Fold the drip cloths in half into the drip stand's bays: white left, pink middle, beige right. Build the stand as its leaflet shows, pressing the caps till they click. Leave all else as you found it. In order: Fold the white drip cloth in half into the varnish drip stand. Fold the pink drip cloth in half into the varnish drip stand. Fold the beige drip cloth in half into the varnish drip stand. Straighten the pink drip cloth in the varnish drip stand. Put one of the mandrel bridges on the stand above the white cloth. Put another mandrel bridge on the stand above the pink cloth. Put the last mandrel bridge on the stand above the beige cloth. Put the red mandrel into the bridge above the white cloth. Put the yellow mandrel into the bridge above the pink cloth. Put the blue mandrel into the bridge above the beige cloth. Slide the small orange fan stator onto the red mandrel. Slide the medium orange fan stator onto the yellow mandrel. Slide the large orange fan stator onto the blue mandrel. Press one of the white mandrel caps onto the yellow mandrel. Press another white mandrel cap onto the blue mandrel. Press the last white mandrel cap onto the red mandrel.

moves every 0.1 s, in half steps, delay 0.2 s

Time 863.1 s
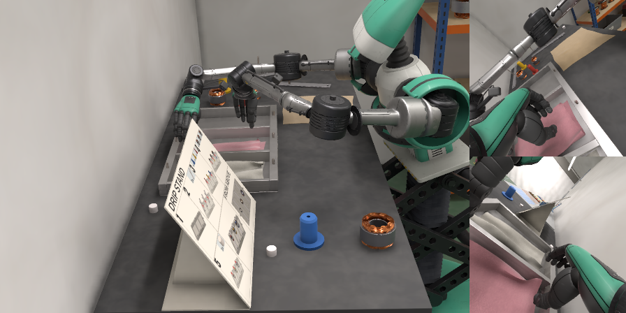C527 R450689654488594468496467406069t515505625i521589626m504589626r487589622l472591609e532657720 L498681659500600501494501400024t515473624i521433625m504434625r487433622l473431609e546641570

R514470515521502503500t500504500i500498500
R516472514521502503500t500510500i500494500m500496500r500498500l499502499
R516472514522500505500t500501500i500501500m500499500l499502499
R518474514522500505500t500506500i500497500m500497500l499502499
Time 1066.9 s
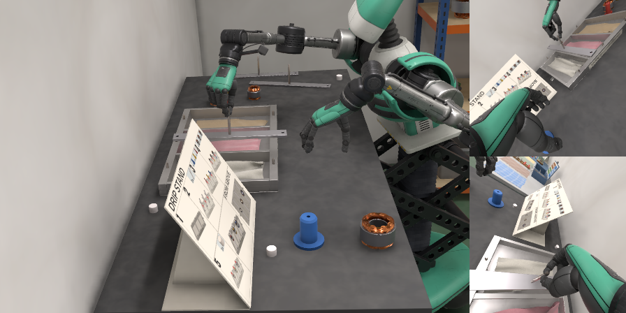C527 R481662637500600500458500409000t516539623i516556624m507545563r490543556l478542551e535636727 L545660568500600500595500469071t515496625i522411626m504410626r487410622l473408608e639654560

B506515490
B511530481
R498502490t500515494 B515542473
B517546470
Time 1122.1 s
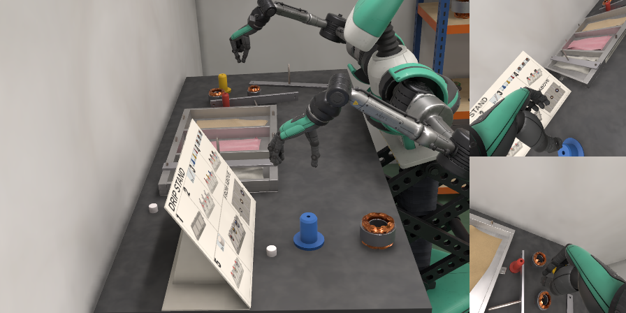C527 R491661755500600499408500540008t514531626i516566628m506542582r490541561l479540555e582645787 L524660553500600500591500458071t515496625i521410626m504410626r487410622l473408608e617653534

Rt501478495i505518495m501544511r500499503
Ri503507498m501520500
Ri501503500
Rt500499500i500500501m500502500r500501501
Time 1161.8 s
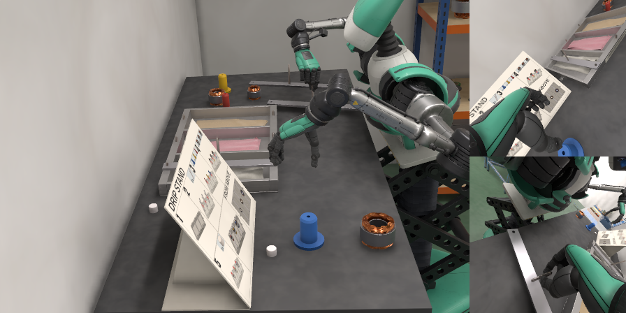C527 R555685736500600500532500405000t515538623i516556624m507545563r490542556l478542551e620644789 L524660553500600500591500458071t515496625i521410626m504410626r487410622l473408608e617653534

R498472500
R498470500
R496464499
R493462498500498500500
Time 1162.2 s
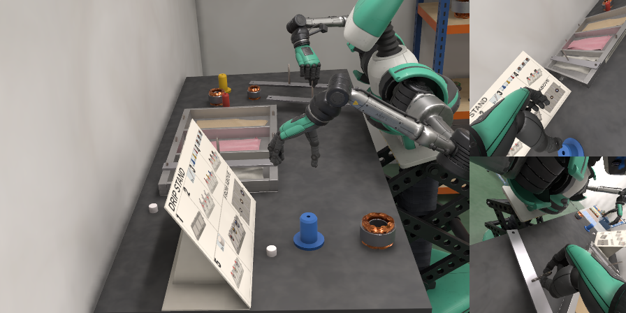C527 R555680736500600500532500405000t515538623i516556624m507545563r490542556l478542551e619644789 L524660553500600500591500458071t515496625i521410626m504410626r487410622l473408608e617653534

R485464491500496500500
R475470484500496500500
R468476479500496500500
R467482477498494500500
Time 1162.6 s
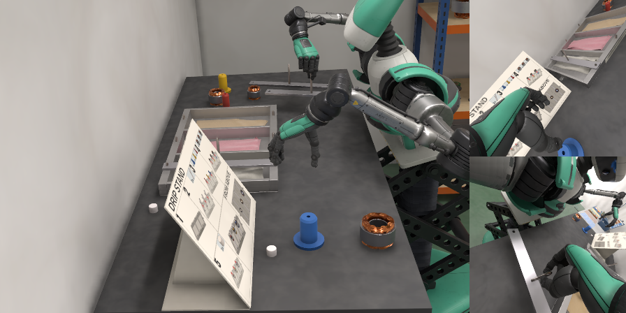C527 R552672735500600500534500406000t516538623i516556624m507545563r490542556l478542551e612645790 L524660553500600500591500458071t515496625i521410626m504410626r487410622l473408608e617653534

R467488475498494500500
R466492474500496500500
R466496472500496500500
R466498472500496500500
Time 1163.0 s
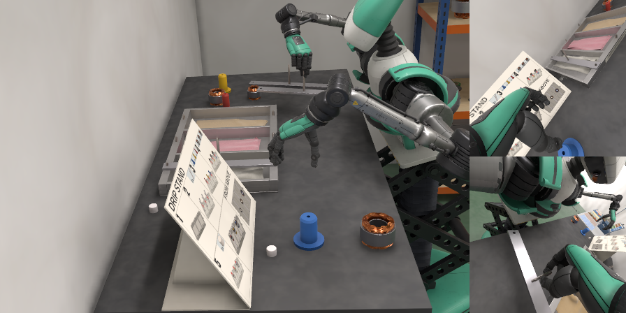C527 R545669730500600499538499407000t515538623i516556624m507545563r490542556l478542551e599647790 L524660553500600500591500458071t515496625i521410626m504410626r487410622l473408608e617653534

R468498473500496500500
R468498473500496502500
R468498471500494502500t502509497i501492497r500501499e451502488
R468498471
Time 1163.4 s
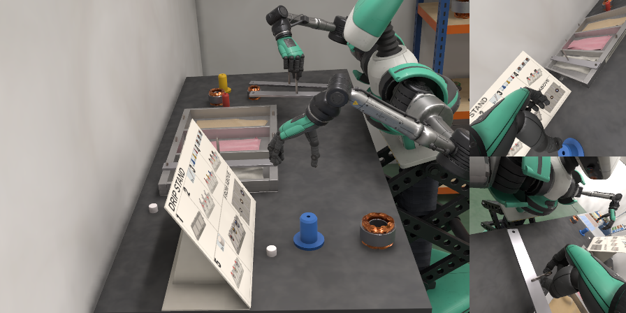C527 R538669724501600500540499408000t515538623i516556624m507545563r490542556l478542551e590649789 L524660553500600500591500458071t515496625i521410626m504410626r487410622l473408608e617653534

R468498471500496500500
R468500471498496500500
R467498469498494500500
R468498471
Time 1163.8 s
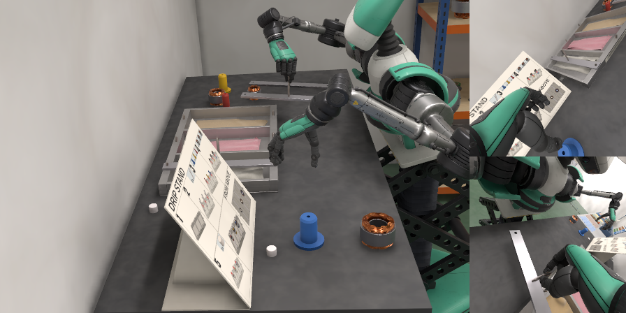C527 R531669718501600500543500410000t516538623i516556624m507545563r490543556l478542551e579650786 L524660553500600500591500458071t515496625i521410626m504410626r487410622l473408608e617653534

R470498471500496502500
R470498471500496502500
R469498469500496502500
R469498469500496500500
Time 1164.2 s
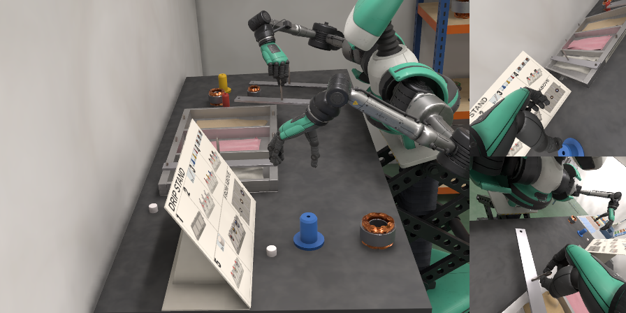C527 R523670711500600500547500412000t517538623i516556624m507545563r490543556l478542551e567652780 L524660553500600500591500458071t515496625i521410626m504410626r487410622l473408608e617653534

R470498471500496500500t500508497
R470498471500496502500
R468498471500496502500e466494474
R467498469500496500500e465492470
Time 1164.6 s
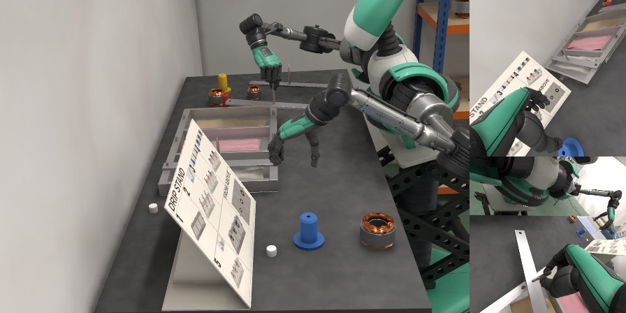C527 R517670705501600500549499413000t517538623i516556624m507545563r490543556l478542551e560652775 L524660553500600500591500458071t515496625i521410626m504410626r487410622l473408608e617653534

R469498469498494500500e467496469
R470496471
R470498471500496502500
R470498471500496502500
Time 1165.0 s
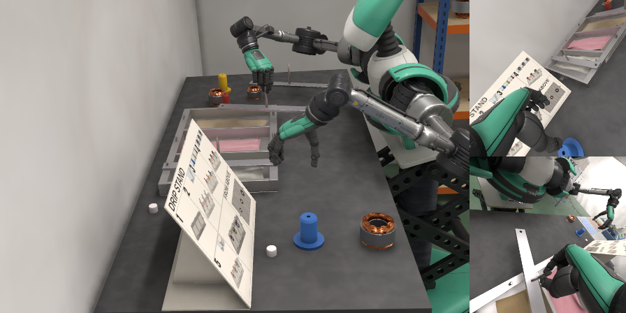C527 R509670698501600499553499415000t517538623i516556624m507545563r490543556l478542551e551651767 L524660553500600500591500458071t515496625i521410626m504410626r487410622l473408608e617653534

R469500469500496502500
R469498469502498501500t499508498i501491497
R470498471503498503500
R470498471503500503500
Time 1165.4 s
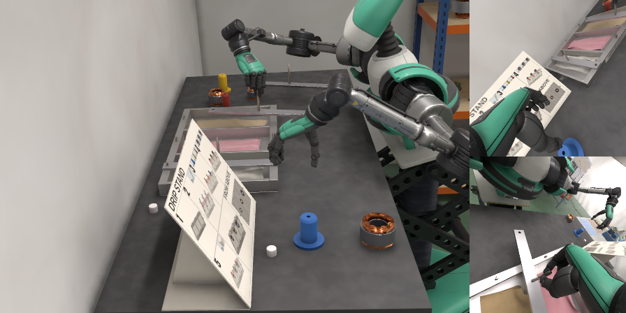C527 R502670691500600500555500417000t517538623i516556624m507545563r490543556l478542551e544651759 L524660553500600500591500458071t515496625i521410626m504410626r487410622l473408608e617653534

R469498469503500503500
R469498469503500503500t500510497i502490497
R469498469503500503500
R471498468503500503500
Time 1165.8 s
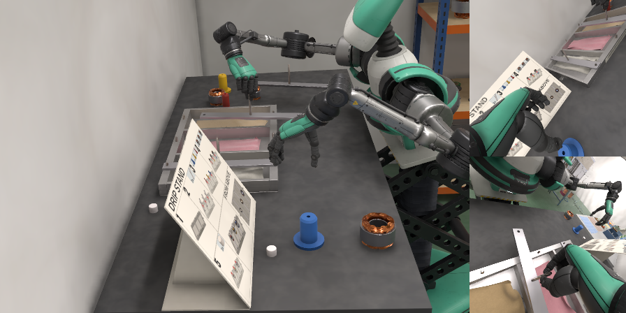C527 R496671684499600503555503417000t516538624i516556624m507545563r490543556l478542551e539649750 L524660553500600500591500458071t515496625i521410626m504410626r487410622l473408608e617653534

R471498468505500505500
R469498469
R470498471503500503500e487480456
R472498470503500503500
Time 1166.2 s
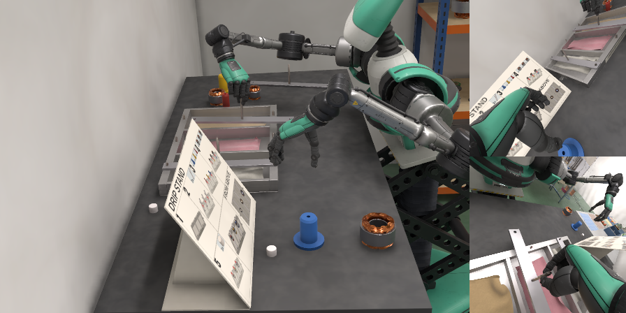C527 R489671678496600506555507417000t516538624i517556625m507545563r490543556l478542551e535647740 L524660553500600500591500458071t515496625i521410626m504410626r487410622l473408608e617653534

R472498470505500505500
R472500472
R475500475503500503500
R478500479
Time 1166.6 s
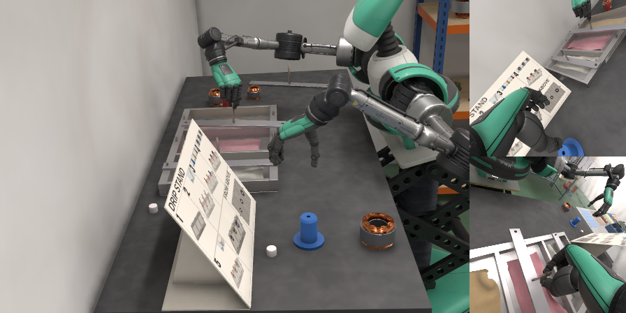C527 R483671672495600508555510417000t516538624i517556625m507545563r490543556l478542551e534644732 L524660553500600500591500458071t515496625i521410626m504410626r487410622l473408608e617653534

R483502482
R486504485500500502500
R489504488
R492502492
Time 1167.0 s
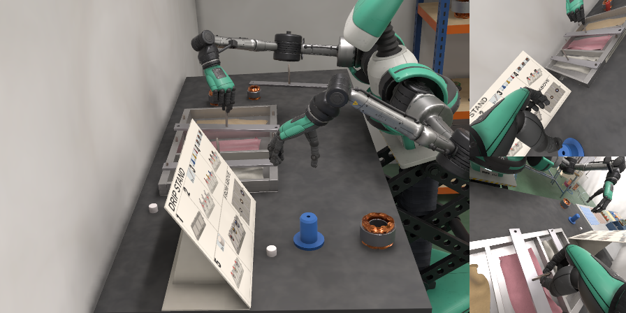C527 R478672667494599510555511417000t515538624i517556625m507545563r490543556l478542551e532642721 L524660553500600500591500458071t515496625i521410626m504410626r487410622l473408608e617653534

R495502495
R497500497
R500498498
hold
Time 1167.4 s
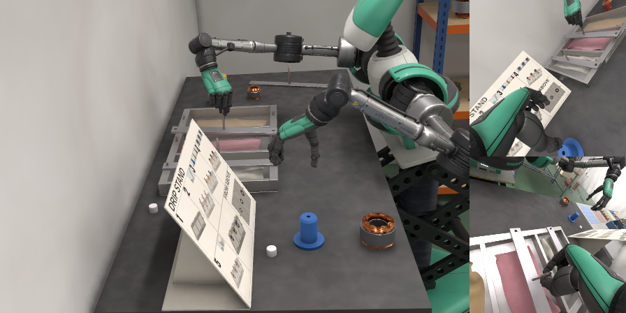C527 R476673666494599510555512417000t515538624i517556625m507545563r490543556l478542551e532642718 L524660553500600500591500458071t515496625i521410626m504410626r487410622l473408608e617653534

hold
hold
hold
hold
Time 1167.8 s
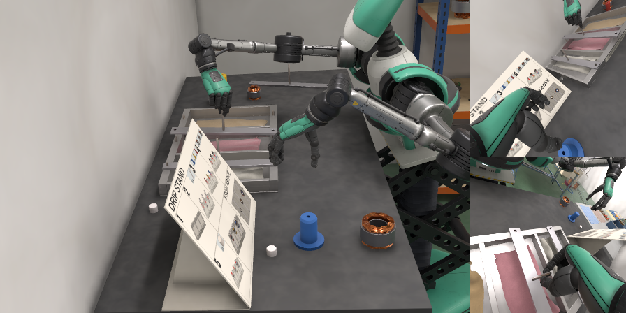C527 R476673665493599510555512417000t515538624i517556625m507545563r490543556l478542551e532641718 L524660553500600500591500458071t515496625i521410626m504410626r487410622l473408608e617653534

hold
hold
Rt501511497i501489496
hold
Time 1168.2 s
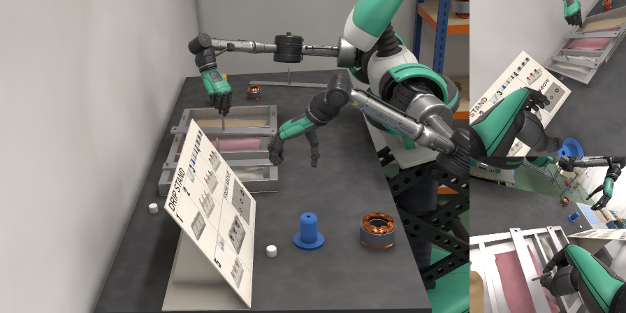C527 R476673665493599510555512417000t515538624i517556625m507545563r490543556l478542551e532641718 L524660553500600500591500458071t515496625i521410626m504410626r487410622l473408608e617653534

hold
hold
hold
hold
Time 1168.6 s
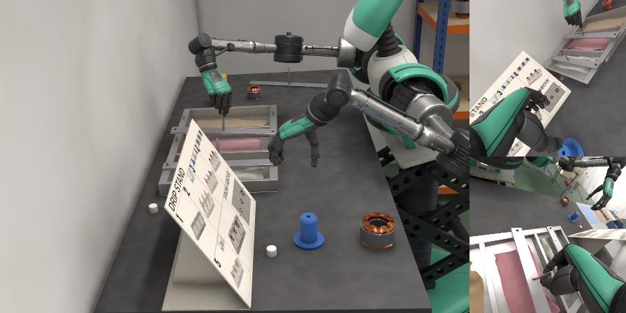C527 R476673665493599510555512417000t516538624i516556625m507545563r490543556l478542551e532642718 L524660553500600500591500458071t515496625i521410626m504410626r487410622l473408608e617653534

hold
hold
hold
hold
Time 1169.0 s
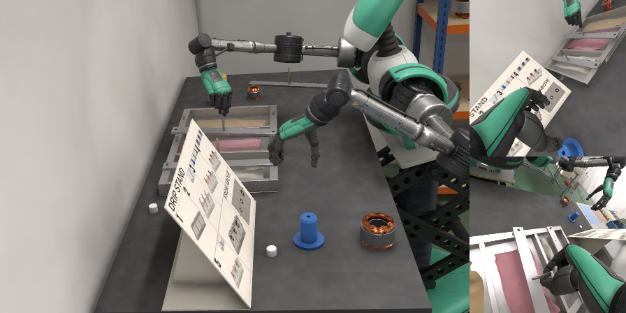C527 R476673665493599510555512417000t516538624i516556625m507545563r490543556l478542551e532642718 L524660553500600500591500458071t515496625i521410626m504410626r487410622l473408608e617653534

hold
R500496500500496500500
hold
R502498501500496500500
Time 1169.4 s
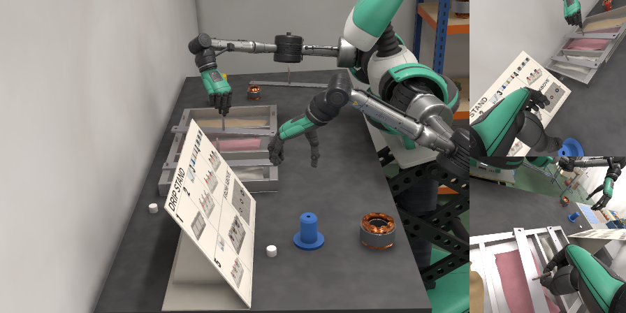C527 R476673665493599510555512418000t516538624i516556625m507545563r490543556l478542551e532641717 L524660553500600500591500458071t515496625i521410626m504410626r487410622l473408608e617653534

R502498501500496502500
R502496501500496500500
R502496501500496500500
R502496500500496500500
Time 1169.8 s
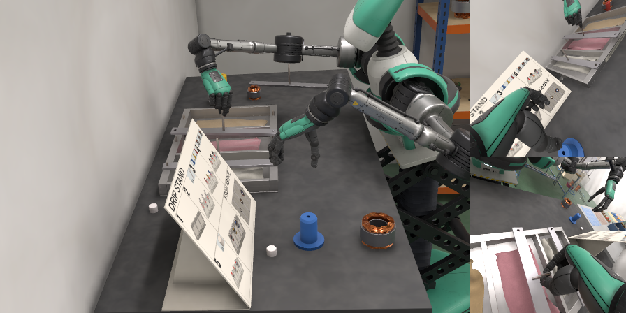C527 R476673665493599509558512419000t516538624i516556625m507545563r490543556l478542551e532641717 L524660553500600500591500458071t515496625i521410626m504410626r487410622l473408608e617653534

R500498500500496500500
R500498500500496500500
hold
R502496501
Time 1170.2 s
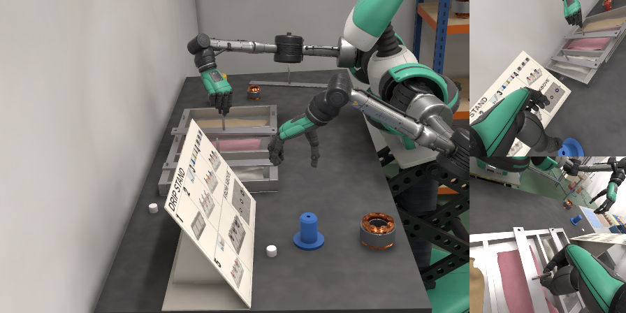C527 R476673665493599509560512421000t516538624i516556625m507545563r490543556l478542551e532641716 L524660553500600500591500458071t515496625i521410626m504410626r487410622l473408608e617653534

hold
hold
hold
R502500500
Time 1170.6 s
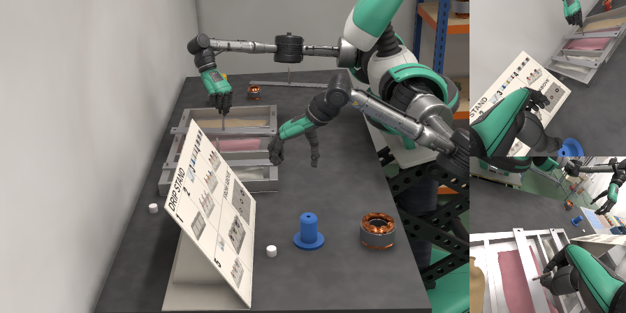C527 R476673666493599509561512422000t516538624i516556625m507545563r490543556l478542551e532641715 L524660553500600500591500458071t515496625i521410626m504410626r487410622l473408608e617653534

hold
R500500502
hold
R502500501
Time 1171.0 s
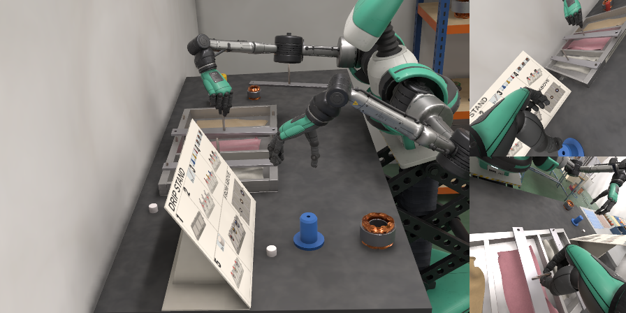C527 R476674666493599509561512422000t516538624i516556625m507545563r490543556l478542551e532641716 L524660553500600500591500458071t515496625i521410626m504410626r487410622l473408608e617653534

hold
hold
R500500500
hold
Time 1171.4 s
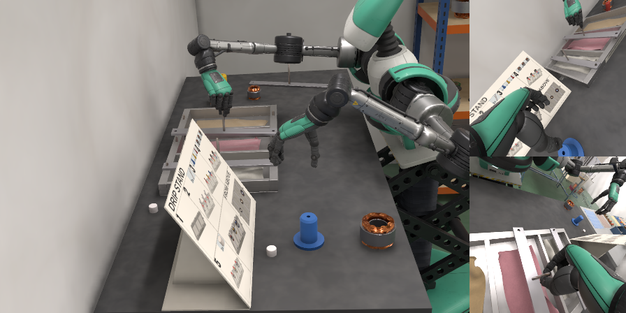C527 R476674666493599509561512422000t516538624i516556625m507545563r490543556l478542551e532642716 L524660553500600500591500458071t515496625i521410626m504410626r487410622l473408608e617653534

R502498501
hold
hold
hold
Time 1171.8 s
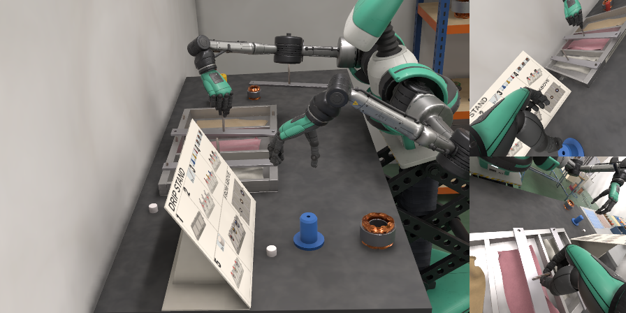C527 R476674666493599509561512422000t516538624i516556625m507545563r490543556l478542551e532642717 L524660553500600500591500458071t515496625i521410626m504410626r487410622l473408608e617653534

R500500500
R500500500500500498500
R500502502498500499500
R500500502498498499500
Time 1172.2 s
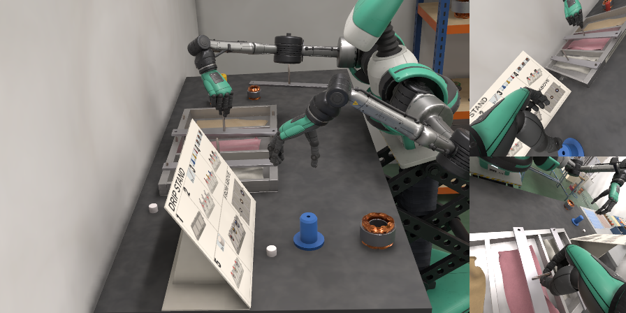C527 R476675666493599509561511422000t516538624i516556625m507545563r490543556l478542551e532642716 L524660553500600500591500458071t515496625i521410626m504410626r487410622l473408608e617653534

R500500502498500499500
R500500500498500499500
R500502502498500499500
R500500502498500499500
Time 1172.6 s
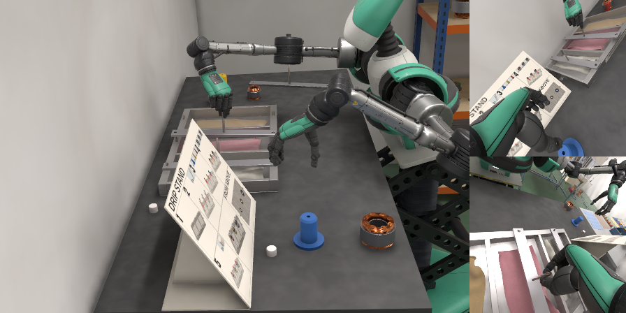C527 R476676666494600507561509421000t516538624i516556625m507545563r490543556l478542551e532643716 L524660553500600500591500458071t515496625i521410626m504410626r487410622l473408608e617653534

R500500502498500499500
R500500502498500499500
hold
hold
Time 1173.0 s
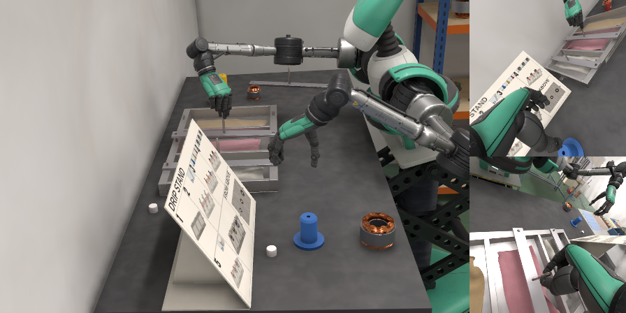C527 R475676666495600505561507421000t516538624i516556625m507545563r490543556l478542551e532643716 L524660553500600500591500458071t515496625i521410626m504410626r487410622l473408608e617653534

hold
R502498500500500498500
R500500500
R500502500498500499500
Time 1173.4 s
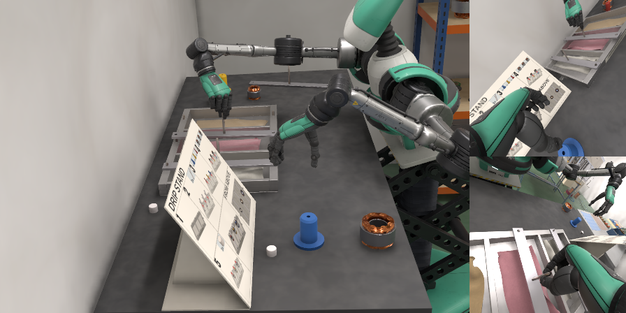C527 R475677666496600505561506421000t516538624i516556625m507545563r490543556l478542551e532643716 L524660553500600500591500458071t515496625i521410626m504410626r487410622l473408608e617653534

R500502502498500499500
R500502502498500499500
R500502500498500499500
R500504500498500499500
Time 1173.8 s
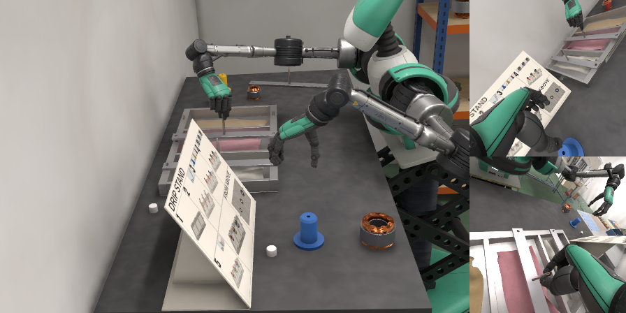C527 R475677667497600503561504421000t516538624i516556625m507545563r490543556l478542551e532644716 L524660553500600500591500458071t515496625i521410626m504410626r487410622l473408608e617653534

R500502500498500499500
R500502502498500499500
R500502502
R500502502498500499500
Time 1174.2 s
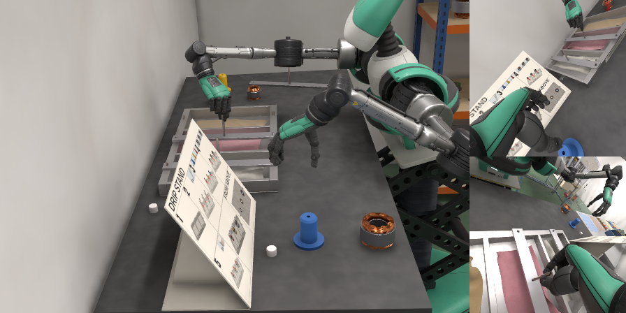C527 R475679666499600501561502421000t516538624i516556625m507545563r490543556l478542551e532645715 L524660553500600500591500458071t515496625i521410626m504410626r487410622l473408608e617653534

R500502500
hold
hold
R502498501
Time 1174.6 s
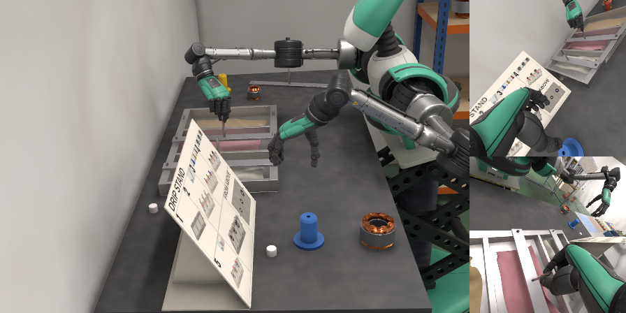C527 R475680667499600500562500421000t516538624i516556625m507545563r490543556l478542551e532645715 L524660553500600500591500458071t515496625i521410626m504410626r487410622l473408608e617653534

hold
R500498502500500498500
hold
hold
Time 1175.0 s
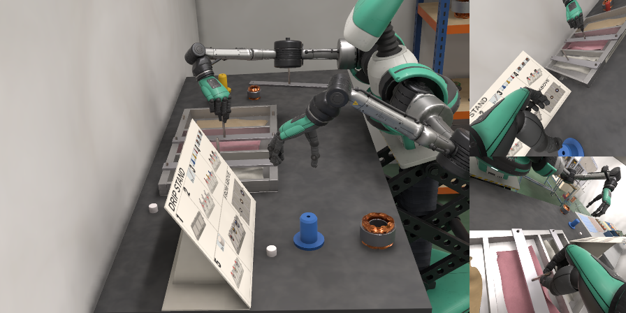C527 R475680667499600500562500421000t516538624i516556625m507545563r490543556l478542551e532645715 L524660553500600500591500458071t515496625i521410626m504410626r487410622l473408608e617653534

hold
R502500500t500505498i501494498
Rt500499500i500499500
Ri500501500
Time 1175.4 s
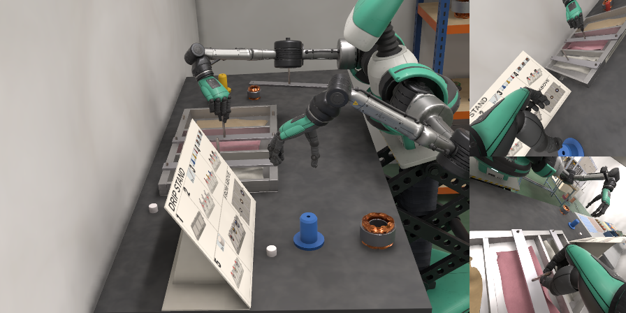C527 R475680667500600500562500421000t516538624i516556625m507545563r490543556l478542551e532645714 L524660553500600500591500458071t515496625i521410626m504410626r487410622l473408608e617653534

Rt500499500i500502500
Rt500498500i500502500
Rt500498500i499503500
Rt500497500
Rt500497500m500499505r500498504l501498503
Ri500501500m500499504r500499504l500499503
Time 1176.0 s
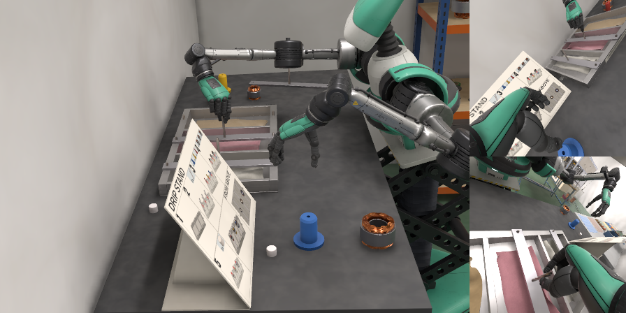C527 R475680667500600500562500421003t515534625i516560625m507545563r490543556l478542551e532645715 L524660553500600500591500458071t515496625i521410626m504410626r487410622l473408608e617653534

Rm499499507r500498507l500498505
Rt500495500i500505500r500500504
Rt500493500i499506500m500501504r500500503
Rm500500502r500500502l501500502
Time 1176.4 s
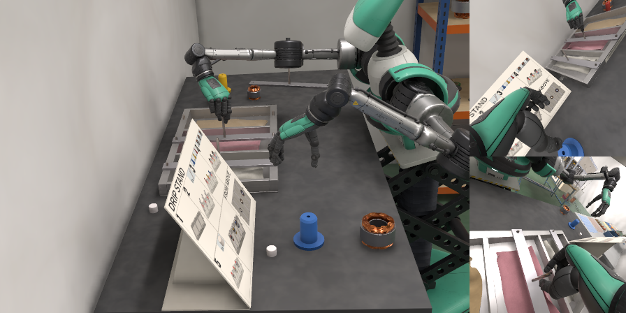C527 R475680667500600500562500421007t515531625i516563625m506543570r490541562l478540556e532645715 L524660553500600500591500458071t515496625i521410626m504410626r487410622l473408608e617653534

Rt500497500m500500502r500500502
Ri500501500m500500502r500500502l500500502
Rm500500502l500500502
R500498500r500499501
R500494500r500499501
hold
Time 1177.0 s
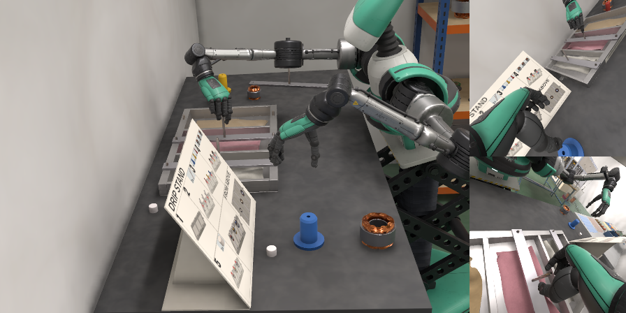C527 R475680667500600500562500421015t515526624i515567625m506544573r490541565l478539559e532645715 L524660553500600500591500458071t515496625i521410626m504410626r487410622l473408608e617653534

R500496500
hold
hold
hold
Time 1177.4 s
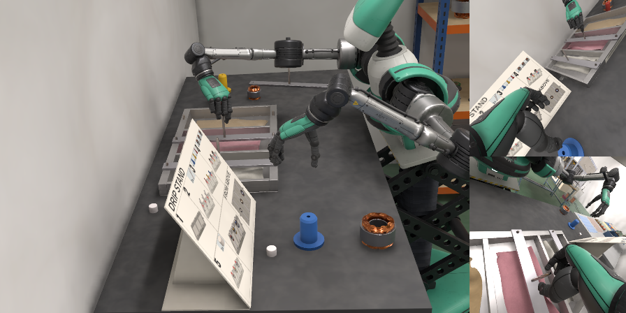C527 R475679667500600500561500421015t515526625i515568625m506544574r490540566l478539560e532645714 L524660553500600500591500458071t515496625i521410626m504410626r487410622l473408608e617653534

R502480500
R502460501
R502444501500504500500
R501438506500510500500
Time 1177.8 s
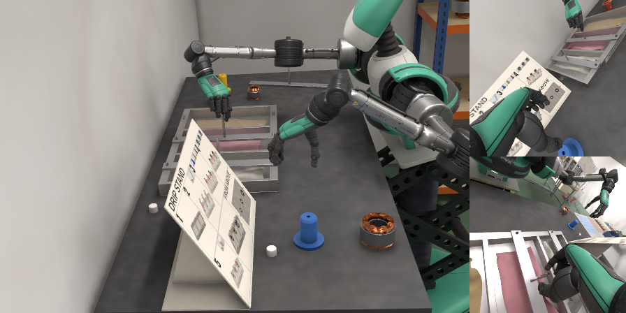C527 R475675667500600500562500421015t515526625i515568625m506544574r490540566l478539560e532642713 L524660553500600500591500458071t515496625i521410626m504410626r487410622l473408608e617653534

R505450519500520500500
R509470537500528500500e502508603
R514484554498534500500
R518488563498534500500
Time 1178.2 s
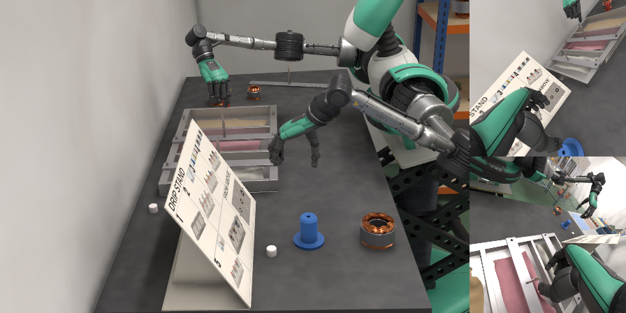C527 R476665670500600500550501414015t515526625i515568625m506544574r490540566l478539560e533640722 L524660553500600500591500458071t515496625i521410626m504410626r487410622l473408608e617653534

R521492567498534499500
R523496566498534499500
R526500568500534498500
R527500572500534500500
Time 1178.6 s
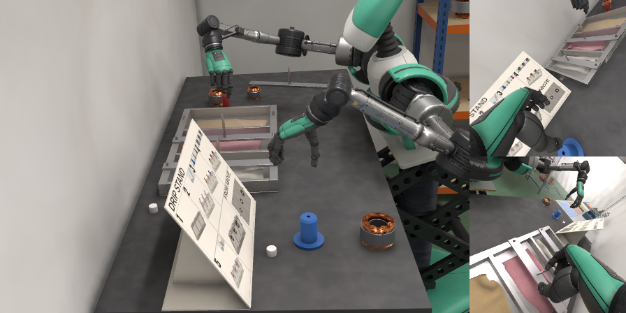C527 R480663683500600500530500405015t515526625i515568625m506544574r490540566l478539560e536643741 L524660553500600500591500458071t515496625i521410626m504410626r487410622l473408608e617653534

R530500575500534500500e555508587
R532500578500532498500
R535498580500532498500
R537500581500532498500
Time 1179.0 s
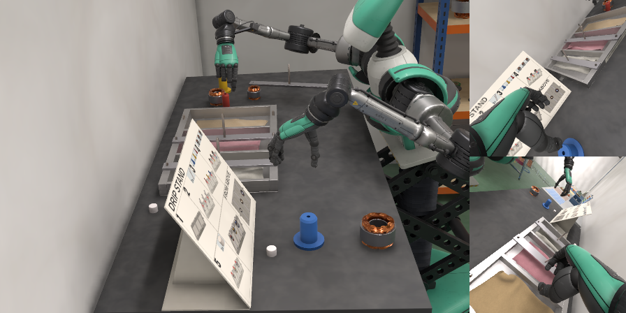C527 R486663700499600500502500400015t515526625i515568625m506544574r490540566l478539560e549647764 L524660553500600500591500458071t515496625i521410626m504410626r487410622l473408608e617653534

R537500581500530500500
R537500581500530500500
R537498581500530498500
R539498581500530498500
